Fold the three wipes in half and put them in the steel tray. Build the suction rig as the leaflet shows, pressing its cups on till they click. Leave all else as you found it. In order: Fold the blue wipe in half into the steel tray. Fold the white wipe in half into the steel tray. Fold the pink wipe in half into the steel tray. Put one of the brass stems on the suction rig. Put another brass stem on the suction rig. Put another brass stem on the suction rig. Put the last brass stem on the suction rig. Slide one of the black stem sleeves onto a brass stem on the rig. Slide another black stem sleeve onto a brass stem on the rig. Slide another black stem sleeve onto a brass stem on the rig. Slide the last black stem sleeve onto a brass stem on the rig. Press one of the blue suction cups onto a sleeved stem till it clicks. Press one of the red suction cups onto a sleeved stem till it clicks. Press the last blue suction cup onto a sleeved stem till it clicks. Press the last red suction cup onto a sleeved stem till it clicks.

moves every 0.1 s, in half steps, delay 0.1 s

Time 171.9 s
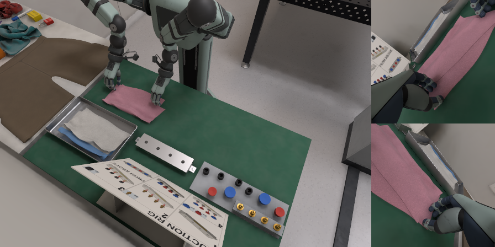C558 R415695428499600499450499413018t515534604i519566607m503563607r488561603e391601481 L468695409500600500550500587023t515467604i518432605m503431605r489431602e510593411

Rr502488498
Ri499486498r502489498
R504504505i499487498r501490497
Ri499488498r501493498
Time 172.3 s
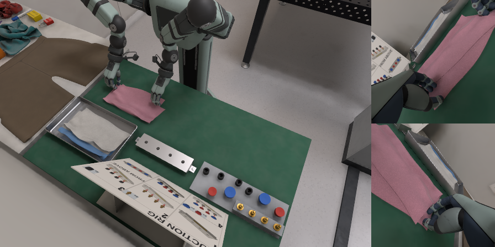C558 R414695428499600499450498414007t515534604i519556606m503550603r490546600e391601481 L468695409500600500550500587023t515467604i518432605m503431605r489431602e510593411

Ri499487497
Ri499488497
hold
hold
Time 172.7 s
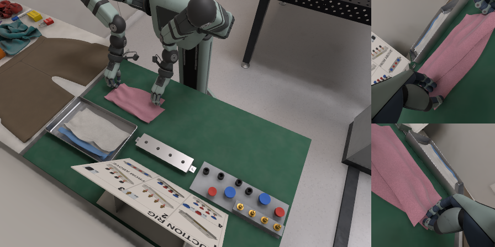C558 R415695428499600499450499413002t515534604i518547605m503550603r490540598e391601481 L468695409500600500550501587023t515467604i518432605m503431605r489431602e510593411

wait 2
Lt500499500i500511500m500511500r500512500
Li501511501r499513500
Li501511501m500512500r499513499
Li500511499m500513499r500513498
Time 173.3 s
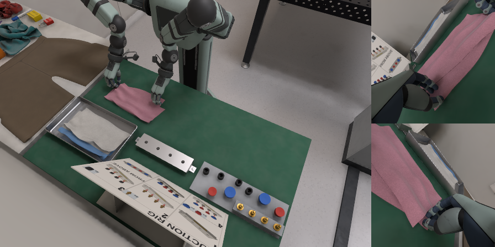C558 R415695428499600499450499413002t515533605i518546605m503550603r490540598e391601481 L467695409499600499550501587017t514468605i518440606m503436606r489441602e510593411

Li499513498m500513498r501513497
Li499514496m500513497r501512497
Li499512496m501513496r501509497
Lm501511496
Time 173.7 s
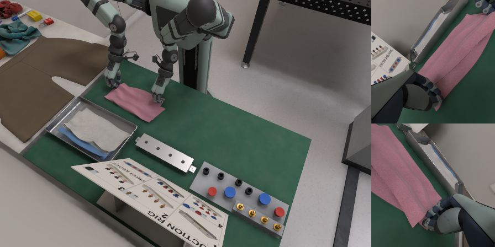C558 R415695428499600499450499413002t515533605i518546605m503550603r490540598e391601481 L468695409500600500550501587001t515466604i518455604m503450604r490456599e510593411

hold
Li500503499
Li500503499
hold
hold
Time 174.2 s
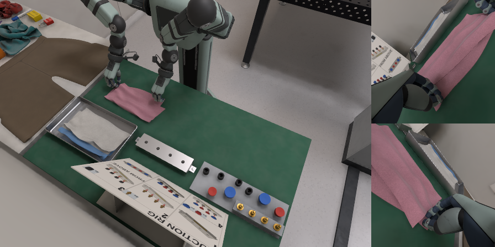C558 R415695428499600499450499413002t515533605i518546605m503550603r490540598e391601481 L468696409500600500550500587000t514466604i517457603m504459601r490459598e510593411

R502500504 L502500501
R502496504 L502498501
R502492501500498500500 L502492501
R502486501 L502486504
R502486501 L502486504
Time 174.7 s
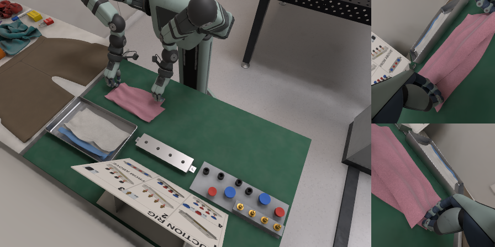C558 R415694428500600500451500413003t514532605i518544604m503550603r490540598e391601481 L468695409500600500550500587000t514467605i517458603m504459601r490459598e511593411

R502488501t500503499 L502488501
R502490501 L502490501
R502492501 L502494501
hold
